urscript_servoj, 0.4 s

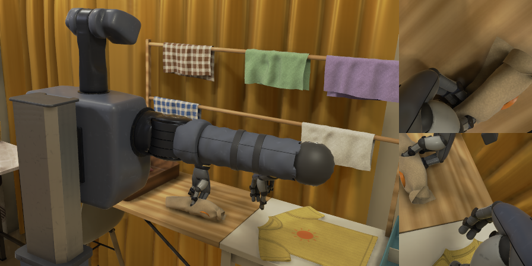R joints 81 90 -99 119 89 -38 -14, 426 -348 112, 0 0 -100, 78 62 0, 40, tips 15 19 124, 24 74 125, 6 74 125, -10 40 66, -21 39 60. L joints 66 -7 -83 55 79 -94 55, 433 -104 35, -80 9 -59, -59 7 81, 0, tips 15 -41 123, 24 -57 125, 6 -56 125, -10 -43 56, -22 -42 51. Torso joints 703. Base. Camera -715 -689 680, 86 43 -28, 46 -89 4
servoj([1.4105, 1.5767, -1.7320, 2.0769, 1.5578, -0.6585, -0.2396]) # right
rq_move(148) # right
set_thumb([0.015, 0.019, 0.124]) # right
set_index([0.024, 0.074, 0.125]) # right
set_middle([0.006, 0.074, 0.125]) # right
set_ring([-0.010, 0.040, 0.066]) # right
set_little([-0.021, 0.039, 0.060]) # right
servoj([1.1551, -0.1255, -1.4506, 0.9573, 1.3752, -1.6348, 0.9622]) # left
rq_move(254) # left
set_thumb([0.015, -0.041, 0.123]) # left
set_index([0.024, -0.057, 0.125]) # left
set_middle([0.006, -0.056, 0.125]) # left
set_ring([-0.010, -0.043, 0.056]) # left
set_little([-0.022, -0.042, 0.051]) # left
set_torso([0.703])
set_base([0.000, 0.000, 0.0000])

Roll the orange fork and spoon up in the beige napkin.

rq_move(147) # right
rq_move(255) # left
set_thumb([0.017, -0.054, 0.117]) # left
set_index([0.022, -0.049, 0.122]) # left
set_middle([0.005, -0.049, 0.121]) # left
set_ring([-0.010, -0.043, 0.055]) # left
set_little([-0.021, -0.041, 0.052]) # left
set_base([0.000, 0.000, 0.0003])
